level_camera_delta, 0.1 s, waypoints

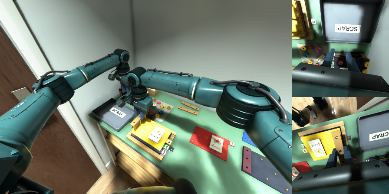R -29 393 361, 0 100 1, -82 0 57, 21. L -116 375 535, 0 100 -1, -70 1 71, 38. Base. Camera 1308, 0 61 79, 100 0 0

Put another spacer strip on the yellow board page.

R499504500499499500489 L500500500499498500500 B499500500
